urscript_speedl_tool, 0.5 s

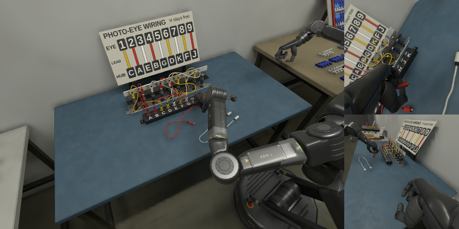R 616 622 940, -14 88 -45, -95 0 31, 9, tips 17 30 106, 18 64 107, 6 44 74, -10 40 66, -21 39 60. L 116 714 682, -23 97 1, 10 3 -99, 2, tips 18 -34 106, 19 -57 108, 7 -45 63, -10 -43 56, -22 -42 51. Base. Camera 785, -4 74 67, 100 6 0

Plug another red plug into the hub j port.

speedl(in_tool([-0.001, 0.000, 0.000, 0.00, 0.00, 0.00]), a=5) # right
rq_move(230) # right
set_thumb([0.000, 0.000, 0.000]) # right
set_index([0.000, 0.000, 0.000]) # right
set_middle([0.000, 0.000, 0.000]) # right
set_ring([0.000, 0.000, 0.000]) # right
set_little([0.000, 0.000, 0.000]) # right
speedl(in_tool([0.026, -0.095, -0.035, 0.41, -0.68, 0.77]), a=5) # left
rq_move(255) # left
set_thumb([0.002, -0.012, -0.009]) # left
set_index([0.004, 0.011, -0.011]) # left
set_middle([0.000, 0.000, 0.000]) # left
set_ring([0.000, 0.000, 0.000]) # left
set_little([0.000, 0.000, 0.000]) # left
set_base([0.000, 0.000, 0.000])
